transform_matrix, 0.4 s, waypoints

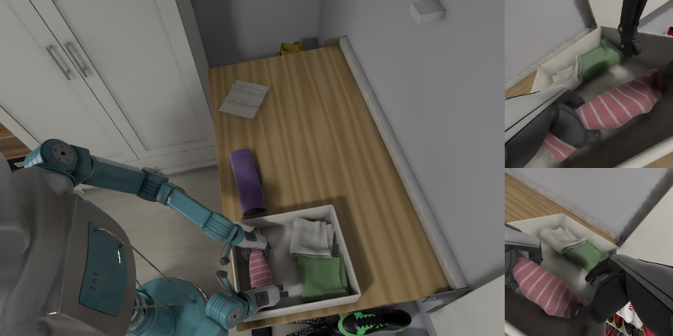R 523 -80 869, -4 24 -97, 100 1 -4, 54, tips 15 12 124, 21 82 125, 4 82 125. L 508 53 806, -10 -18 -98, -99 -9 12, 20, tips 15 -29 124, 22 -65 125, 4 -65 125. Base. Camera 560 -319 1915, -1 55 -84, 98 -14 -11
right matrix: -0.003 0.999 -0.039 0.523 0.970 0.013 0.244 -0.080 0.244 -0.037 -0.969 0.869; gripper: 0.054; thumb: 0.015 0.012 0.124; index: 0.021 0.082 0.125; middle: 0.004 0.082 0.125
left matrix: 0.111 -0.988 -0.103 0.508 -0.979 -0.090 -0.184 0.053 0.173 0.121 -0.977 0.806; gripper: 0.020; thumb: 0.015 -0.029 0.124; index: 0.022 -0.065 0.125; middle: 0.004 -0.065 0.125
base: 0.000 0.000 0.000

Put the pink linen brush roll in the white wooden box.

right gripper: 0.055; thumb: 0.015 0.013 0.124; index: 0.021 0.081 0.125; middle: 0.004 0.081 0.125
left matrix: 0.098 -0.990 -0.105 0.507 -0.979 -0.078 -0.186 0.063 0.176 0.121 -0.977 0.806; gripper: 0.019; thumb: 0.014 -0.029 0.124; index: 0.022 -0.064 0.125; middle: 0.004 -0.064 0.126
